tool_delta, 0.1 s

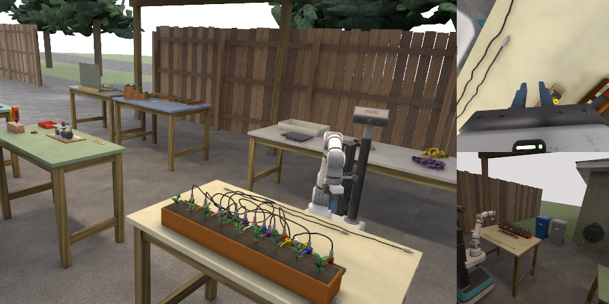R 490 640 1349, 8 100 0, 7 -1 -100, 25. Base. Camera 816, 2 29 96, 100 -6 0

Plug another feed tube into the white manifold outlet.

R509467516498515513500
